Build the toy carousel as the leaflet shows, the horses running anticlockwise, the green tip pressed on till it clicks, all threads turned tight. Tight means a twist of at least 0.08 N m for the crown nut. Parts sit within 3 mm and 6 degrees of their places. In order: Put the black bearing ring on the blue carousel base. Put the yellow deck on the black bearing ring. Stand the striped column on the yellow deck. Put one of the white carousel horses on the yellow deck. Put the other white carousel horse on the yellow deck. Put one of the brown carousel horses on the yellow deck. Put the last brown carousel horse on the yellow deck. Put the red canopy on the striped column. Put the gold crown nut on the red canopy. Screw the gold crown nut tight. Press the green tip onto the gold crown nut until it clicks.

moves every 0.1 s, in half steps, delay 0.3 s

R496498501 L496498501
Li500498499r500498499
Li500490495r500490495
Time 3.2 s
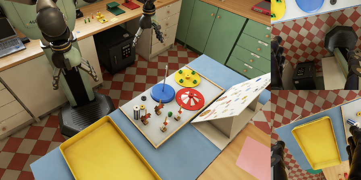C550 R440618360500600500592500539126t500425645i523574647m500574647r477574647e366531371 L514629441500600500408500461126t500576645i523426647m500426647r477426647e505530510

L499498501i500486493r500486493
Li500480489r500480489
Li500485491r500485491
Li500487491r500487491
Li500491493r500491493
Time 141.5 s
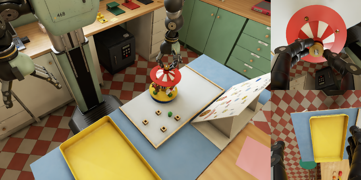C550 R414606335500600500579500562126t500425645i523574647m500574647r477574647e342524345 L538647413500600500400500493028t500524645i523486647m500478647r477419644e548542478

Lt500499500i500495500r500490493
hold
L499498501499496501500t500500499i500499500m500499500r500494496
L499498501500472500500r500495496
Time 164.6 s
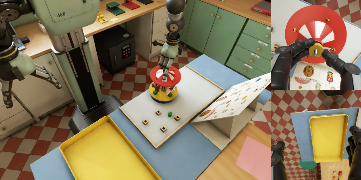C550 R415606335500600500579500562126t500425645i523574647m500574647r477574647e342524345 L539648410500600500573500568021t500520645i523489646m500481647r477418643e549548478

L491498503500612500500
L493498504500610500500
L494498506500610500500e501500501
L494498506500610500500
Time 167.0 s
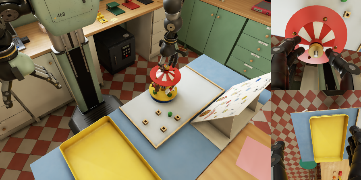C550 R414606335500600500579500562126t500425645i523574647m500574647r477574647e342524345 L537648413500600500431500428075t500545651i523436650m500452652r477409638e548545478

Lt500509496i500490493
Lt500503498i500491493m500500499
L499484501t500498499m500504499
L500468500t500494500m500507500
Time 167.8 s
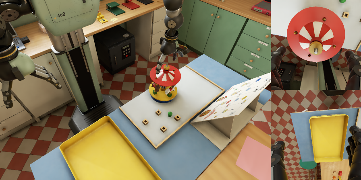C550 R414606335500600500579500562126t500425645i523574647m500574647r477574647e342524345 L538643412500600500431500428116t500568646i523398629m500434647r477398629e548542479

L510496462t500494499m500511499
L510500459499502499500t500494500m500511500
L509502460t500493500m500511501
L509504463t500492500m500511501
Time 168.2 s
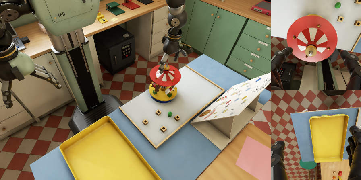C550 R414606335500600500579500562126t500425645i523574647m500574647r477574647e342524345 L540640404500600500431500428093t500559645i523398629m500448646r477398629e546541473

L509506463500502500500t500491500m500512500
L509510463t500491500m500512500
L507514462t500491500m500512500
L509516463t500491500m500505500
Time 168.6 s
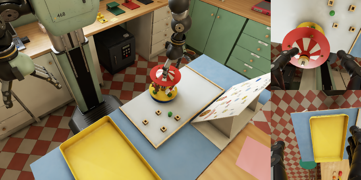C550 R414606335500600500579500562126t500425645i523574647m500574647r477574647e342524345 L542641396500600500430500429072t500551645i523398629m500461647r477398629e545542464

L509518466t500491500m500505500
L506522469499502499500t500491500
L504524470t500490500
L503526472e486514460
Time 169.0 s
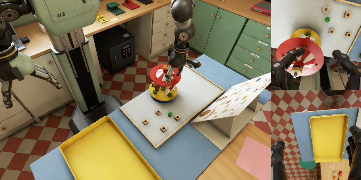C550 R414606335500600500579500562126t500425645i523574647m500574647r477574647e342524345 L544645387500600500429500429053t500541645i523398629m500470647r477398629e542544456

L502528473500502500500t500494498i500501502m500510497
L502530476t500499500i500499500m500501500
L502534479t500497500
L500534480t500497500m500496501
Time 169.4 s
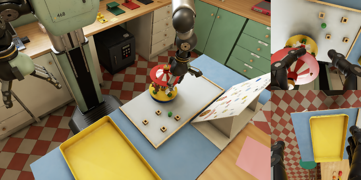C550 R414606335500600500579500562126t500425645i523574647m500574647r477574647e342524345 L545651380500600500428500430040t500532645i523398629m500474647r477398629e540547448

L497536483497502500500
L497538486t500498500e497544483
L499538490e495548480
L499540493
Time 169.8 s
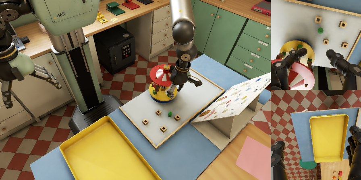C550 R414606335500600500579500562126t500425645i523574647m500574647r477574647e342524345 L545659375500600500428500431038t500530645i523398630m500474647r477398629e538553442

L496540493499502499500
L496540496
L494538497
L494538497
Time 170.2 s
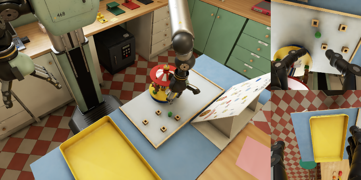C550 R414606335500600500579500562126t500425645i523574647m500574647r477574647e342524345 L545668373500600500427500431037t500529645i523398630m500474647r477398629e537561439

L496540501500500500500
L496540501
L496538501
L496534504
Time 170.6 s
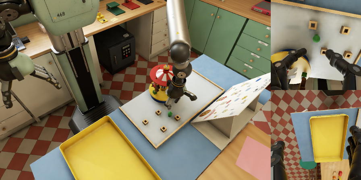C550 R414606335500600500579500562126t500425645i523574647m500574647r477574647e342524345 L544677372500600500427500432037t500529645i523398630m500473647r477398629e535567436

L499520504
hold
hold
hold
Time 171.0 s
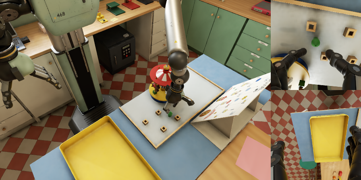C550 R414606335500600500579500562126t500425645i523574647m500574647r477574647e342524345 L543685372500600500427500432037t500529645i523398630m500473647r477398629e534572434

hold
L499512501
L500528503
L500540503
L500540500e486544491
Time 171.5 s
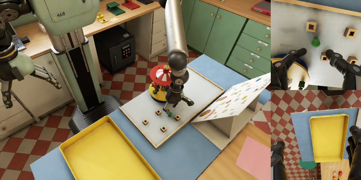C550 R414606335500600500579500562126t500425645i523574647m500574647r477574647e342524345 L543686372500600500427500432037t500529645i523398630m500473647r477398629e533573434

L501532501e489540494
L500522503
L500510503
hold
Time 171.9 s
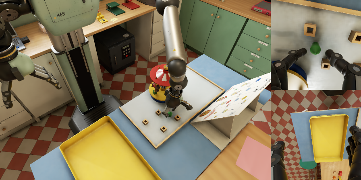C550 R414606335500600500579500562126t500425645i523574647m500574647r477574647e342524345 L544694371500600500427500431037t500529645i523398630m500473647r477398629e531580433

hold
Lt500498500i500499499m500502500
Lt500495500m500505500
Lm500505500
Lt500495500m500505500
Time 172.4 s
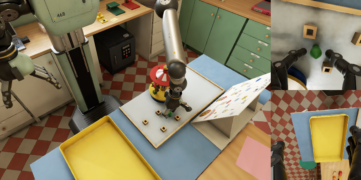C550 R414606335500600500579500562126t500425645i523574647m500574647r477574647e342524345 L544696371500600500427500432037t500528645i523398630m500474647r477398629e531581433

Lt500495500m500505500
Lt500495500m500505500
Lt500495500m500505500
Lt500495500m500505500
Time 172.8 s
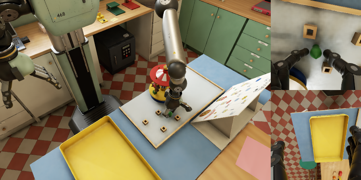C550 R414606335500600500579500562126t500425645i523574647m500574647r477574647e342524345 L544696371500600500427500432025t500523645i523399631m500480647r477398629e531581433

Lt500498499m500504498
Lt500496498i500501501m500509496r500502502
Lt500494498i500505504m500511496r500506505
L499490501t500493498i500508506r500508506
L499480501i500507506r500507506
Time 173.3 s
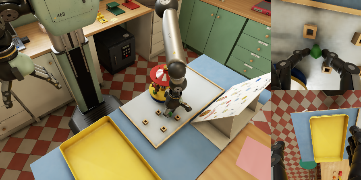C550 R414606335500600500579500562126t500425645i523574647m500574647r477574647e342524345 L544696371500600500427500432020t500520645i523399631m500482647r477398630e531581433

L500472503i500507505r500506505
L499472504i500507504r500507504
L499474504i500506504
L500478503i500506504r500503502
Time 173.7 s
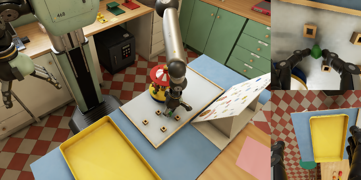C550 R414606335500600500579500562126t500425645i523574647m500574647r477574647e342524345 L543693371500600500427500432019t500520645i523406637m500483647r477405636e532579433

Li500507504
L499496501i500503502
hold
Li500501500
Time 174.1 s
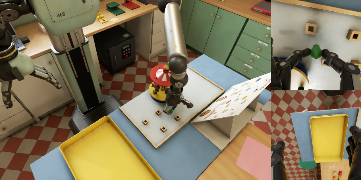C550 R414606335500600500579500562126t500425645i523574647m500574647r477574647e342524345 L544688371500600500427500432019t500520645i523414642m500483647r477415642e533576434

L500494503i500500499
L504480507
L510460510i500503501
L518434516i500505502
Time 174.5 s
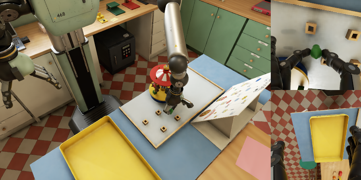C550 R414606335500600500579500562126t500425645i523574647m500574647r477574647e342524345 L544688371500600500427500432019t500520645i523418643m500483647r477414642e533576434

L521414524
L522402531
L519398537
L514396543
